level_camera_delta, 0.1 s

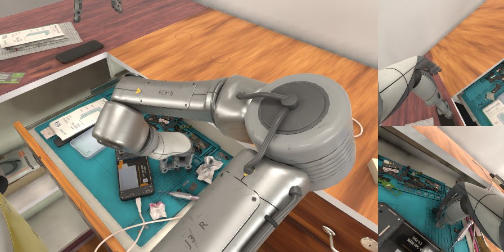R -31 560 426, 4 100 2, 92 -5 39, 0, tips 18 39 123, 19 61 124, 7 48 70, -11 45 62. L -253 311 770, 0 100 0, -77 0 -64, 104, tips 9 10 133, 25 -112 135, 6 -113 135, -11 -113 131. Camera 1379, 0 70 71, 100 0 0

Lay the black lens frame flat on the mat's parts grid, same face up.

R501502500500500500501t501505498i500495497m500500500r500500500 L500500500500500500500
